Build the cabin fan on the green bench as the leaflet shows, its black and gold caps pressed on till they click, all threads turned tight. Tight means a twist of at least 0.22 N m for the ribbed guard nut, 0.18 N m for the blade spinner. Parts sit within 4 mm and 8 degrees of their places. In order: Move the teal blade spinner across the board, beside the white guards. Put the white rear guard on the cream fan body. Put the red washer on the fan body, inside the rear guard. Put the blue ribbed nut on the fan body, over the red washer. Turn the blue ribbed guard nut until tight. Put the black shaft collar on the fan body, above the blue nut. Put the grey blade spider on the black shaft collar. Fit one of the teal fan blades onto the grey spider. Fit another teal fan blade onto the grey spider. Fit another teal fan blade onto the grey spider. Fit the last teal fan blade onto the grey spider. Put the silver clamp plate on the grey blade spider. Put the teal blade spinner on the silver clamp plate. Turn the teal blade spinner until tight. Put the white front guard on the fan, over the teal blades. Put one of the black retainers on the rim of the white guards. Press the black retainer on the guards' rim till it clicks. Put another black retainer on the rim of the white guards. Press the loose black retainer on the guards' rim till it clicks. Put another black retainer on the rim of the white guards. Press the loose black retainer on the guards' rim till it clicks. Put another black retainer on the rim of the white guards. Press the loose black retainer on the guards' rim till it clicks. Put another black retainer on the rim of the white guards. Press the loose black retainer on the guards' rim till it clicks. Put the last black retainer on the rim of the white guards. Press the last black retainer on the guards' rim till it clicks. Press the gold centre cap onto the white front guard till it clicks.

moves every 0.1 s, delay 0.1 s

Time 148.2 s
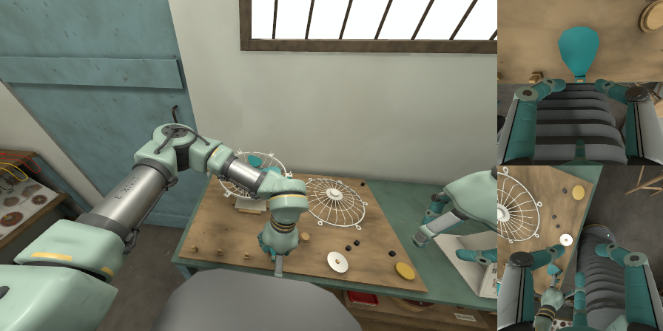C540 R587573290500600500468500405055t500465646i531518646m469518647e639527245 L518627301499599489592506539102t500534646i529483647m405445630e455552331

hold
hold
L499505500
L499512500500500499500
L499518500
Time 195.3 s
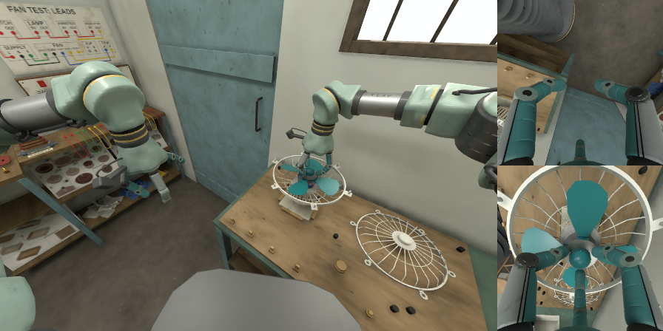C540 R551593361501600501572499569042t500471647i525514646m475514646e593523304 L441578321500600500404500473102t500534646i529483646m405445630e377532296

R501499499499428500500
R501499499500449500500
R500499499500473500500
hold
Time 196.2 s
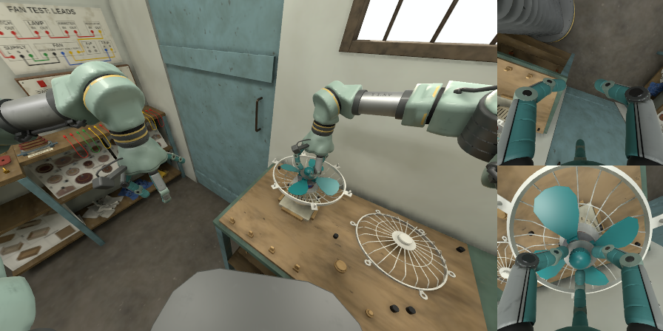C540 R551593361500600501502499600040t500472647i524514646m476514646e593523304 L441578321500600500404500473102t500534646i529483646m405445630e377532296

Rt500505500m503498500
R501499498500505500500t500505500i497498500m504498500
R501499498500525500500t500500499i497498501m499501500
R500499498500549500500t500499500i497498501
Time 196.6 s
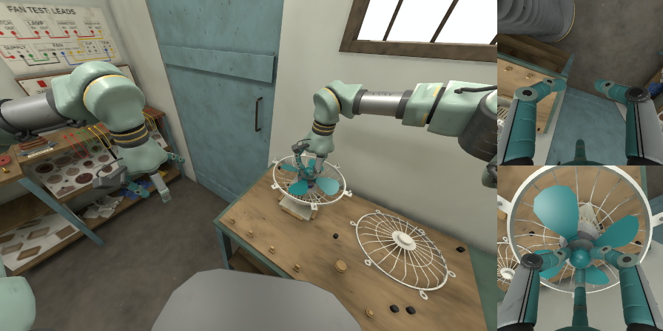C540 R551593361500600501505499600032t500476647i522512646m480512647e593523304 L441578321500600500404500473102t500534646i529483646m405445630e377532296

R500499499500566500500t500506498i495498498m506496497
R501499499501573500500t500515495i484492492m517489492
R501499499501575500500t500523489i474486483m527484483
R501498499501575500500t500526486i471484480m530481479
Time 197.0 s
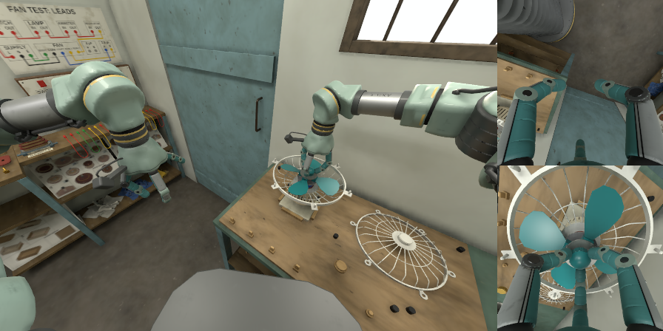C540 R551593361501600500579499562028t500478646i519511646m482512646e593524305 L441578321500600500404500473102t500534646i529483646m405445630e377532296

R501498499501576500500m529482480
R501497499501576500500t500524487
R501497499501576500500
R501497499500576500500i472484481
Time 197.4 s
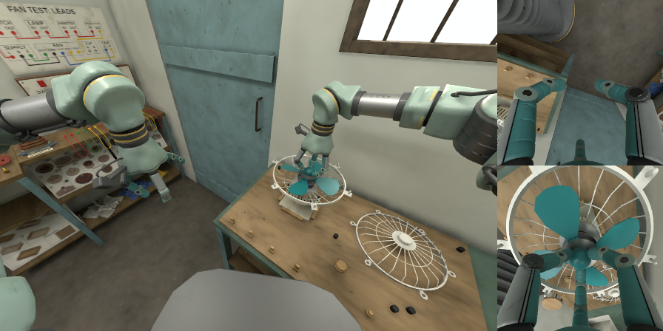C540 R551593361501600500599499489027t500479646i519510646m482512646e593525305 L441578321500600500404500473102t500534646i529483646m405445630e377532296

R501497499500576500500
R501497499500576500500
R501497498501575500500
R501497498501575500500
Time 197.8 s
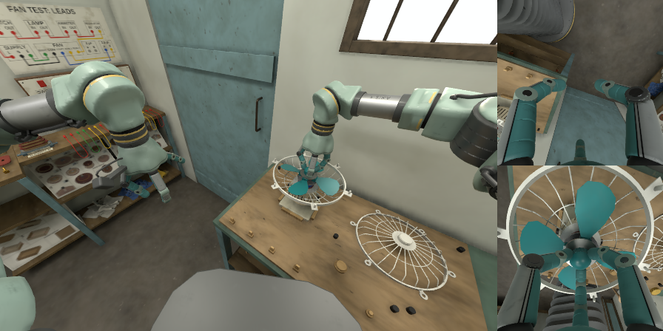C540 R551593361500600499544499410027t500479646i519510646m482512646e594527305 L441578321500600500404500473102t500534646i529483646m405445630e377532296

R501497498500576500500
R501497498500576500500
R501497498500576500500
R501497498500576500500
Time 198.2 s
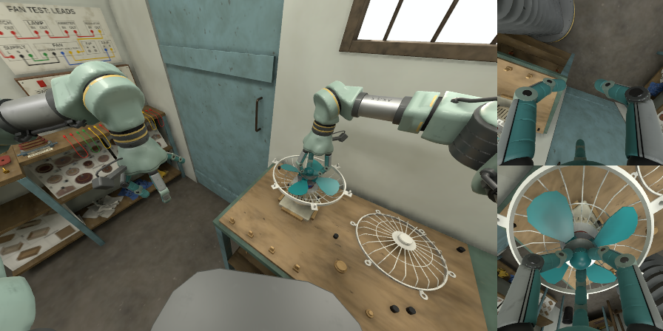C540 R551593361499600500458499409027t500479646i519510646m482512646e595528305 L441578321500600500404500473102t500534646i529483646m405445630e377532296

R501497498500576500500
R501498498500575500500
R501498498500575500500
R501497498500576500500
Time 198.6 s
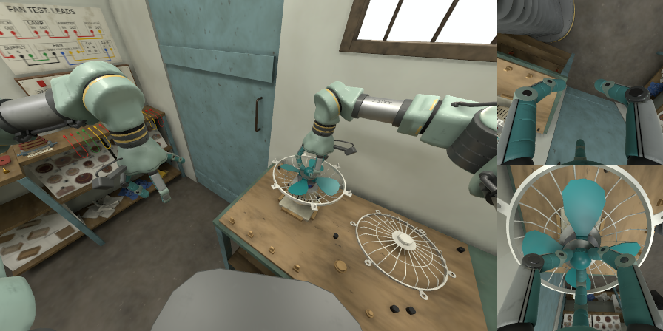C540 R551593361499600500406499465027t500479646i519510646m482512646e596530305 L441578321500600500404500473102t500534646i529483646m405445630e377532296

R500497498500576500500
R500497498500576500500
R500497498500575500500t500524487i472485482m528480480
R501497498500571500500
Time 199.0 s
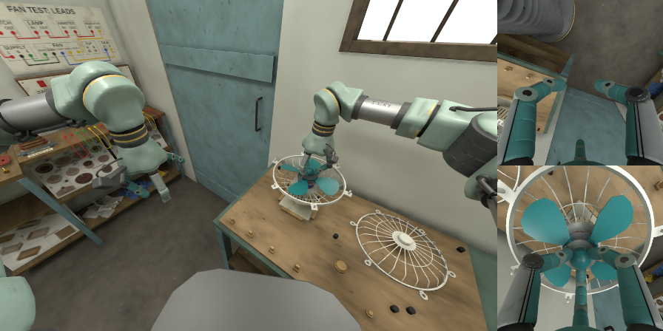C540 R551593361500600500420500560027t500479646i519510646m483512646e596533306 L441578321500600500404500473102t500534646i529483646m405445630e377532296

R501497499500551501500
R501497499500528501500
Rt500522489i475487485m525482483
Rt500517492i480490490m520485488
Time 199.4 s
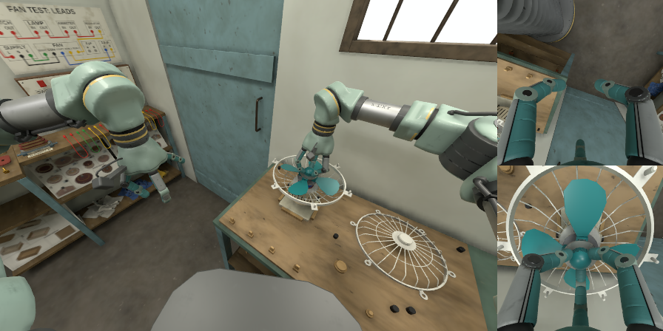C540 R551593361499600500454500589027t500479646i519511646m482512646e597535306 L441578321500600500404500473102t500534646i529483646m405445630e377532296

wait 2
Rt500509496i489495495m511492494
R500498499500495500500t500501500i499500500m501500500
R500498498500475500500t500499500i501501500m499501500
R501498498501452499500t500498500i502501500m498501500
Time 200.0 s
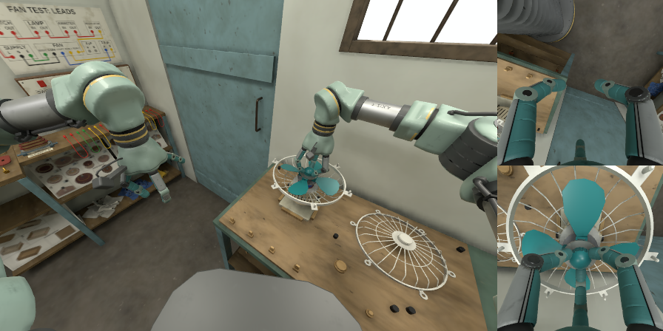C540 R551593361499600500451500587030t500477646i520511646m481512646e596535306 L441578321500600500404500473102t500534646i529483646m405445630e377532296

R501499498501434499500t500497499i503501499m498502499
R501499498500427499500t500497499i503501499m498502499
R501499499500425500500m498502500
R500498499500424500500t500498500m497501500
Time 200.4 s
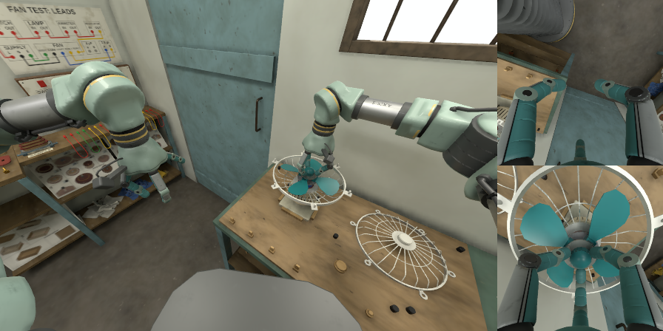C540 R551593361500600501405500531036t500474646i523513646m479514646e596532305 L441578321500600500404500473102t500534646i529483646m405445630e377532296

R500499499500424500500t500498501i501501501m497500501
R500499498500424500500i501501501
R501499498500424500500
R501499498500424500500t500499500
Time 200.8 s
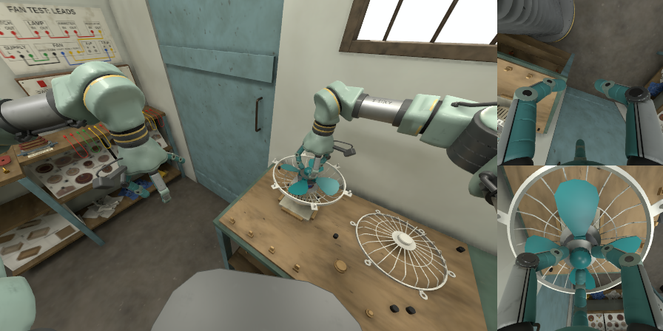C540 R551593361499600500416500446041t500472646i525514646m476514646e596529305 L441578321500600500404500473102t500534646i529483646m405445630e377532296

R501499499500424500500
R500499499500425500500
R501499499500425500500
R501498498500425500500
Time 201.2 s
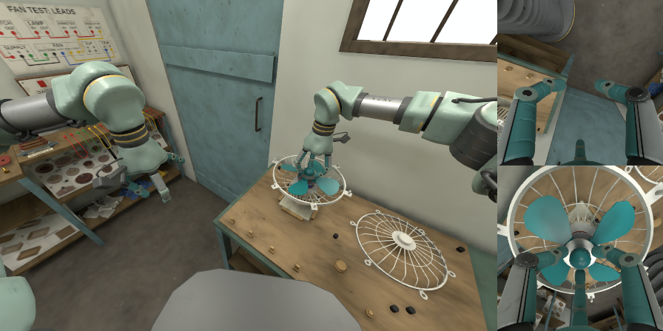C540 R551593361499600500489500401042t500471646i525514647m475514646e594527305 L441578321500600500404500473102t500534646i529483646m405445630e377532296

R501499498500424500500
R501498498500424500500
R501499498500424500500
R501498499500424500500
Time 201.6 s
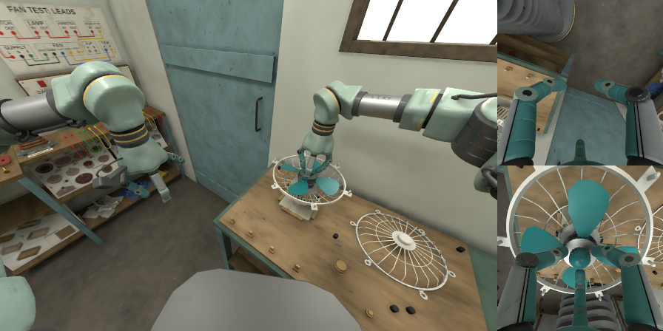C540 R551593361500600499571499429042t500471646i525514647m475514646e594525305 L441578321500600500404500473102t500534646i529483646m405445630e377532296

R500499499500424500500
R500499499500424500500
R500499498500424500500
R501499498500424500500
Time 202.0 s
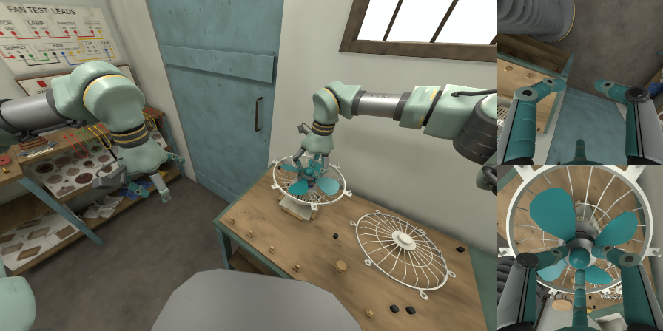C540 R551593361501600500599499511042t500471646i525514647m475514646e593524305 L441578321500600500404500473102t500534646i529483646m405445630e377532296

R501499499500424500500
R501499499500425500500
R501498499499425500500
R501498498499429500500
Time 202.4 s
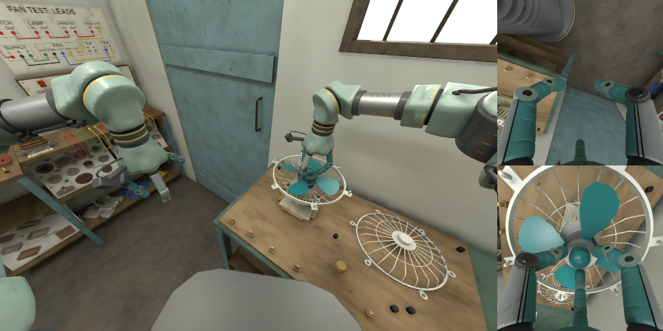C540 R551593361501600500554499584042t500471646i525514647m475514646e593523304 L441578321500600500404500473102t500534646i529483646m405445630e377532296

R501499498500449500500
R500499498500472500500
hold
hold
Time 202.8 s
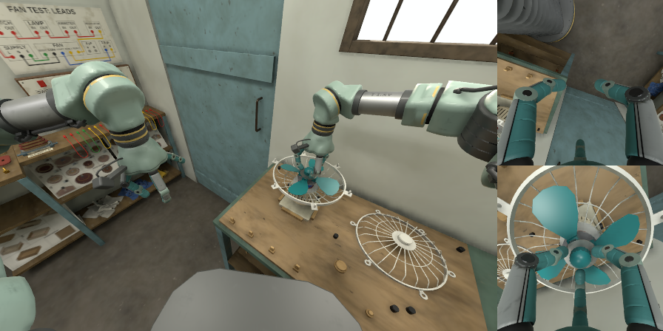C540 R551593361501600500503500600042t500471646i525514647m475514646e593523304 L441578321500600500404500473102t500534646i529483646m405445630e377532296

R501499499
hold
Rt500504500i496498500m504498500
hold
R501499499500501500500t500504500i496498500m504497500
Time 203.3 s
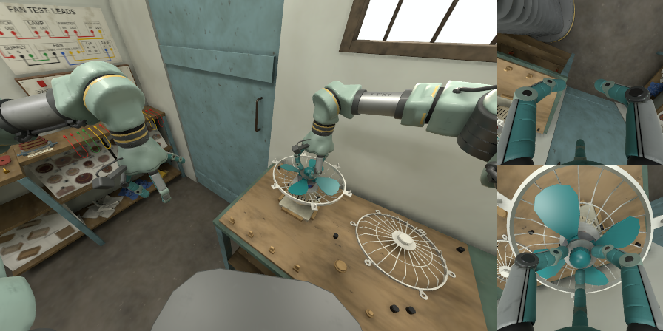C540 R551593361501600500501500600038t500473646i524513647m477514647e592522304 L441578321500600500404500473102t500534646i529483646m405445630e377532296

Rt500504500i496498500m504497500
R500499499500514500500t500504500i496498500m504498500
R500499498500538500500t500500501i499500500m501500500
R501499498501559500500t500509496i488493494m512493494
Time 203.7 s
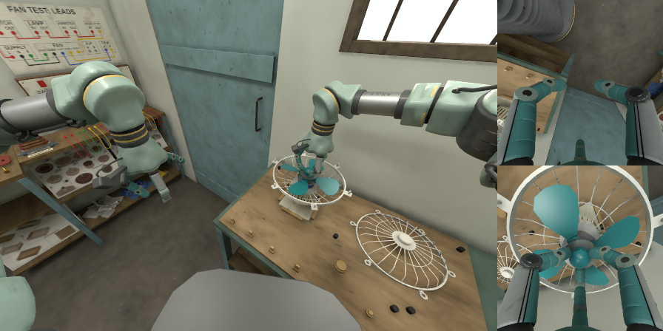C540 R551593361501600500509500600031t500476647i521512647m480512647e592523305 L441578321500600500404500473102t500534646i529483646m405445630e377532296

R501500499501571500500t500518491i477487486m523486486
R501499499501574500500t500524487i471484481m528481480
R501498499501575501500i471485481
R500498499501576501500t500523487i471485481m527481480
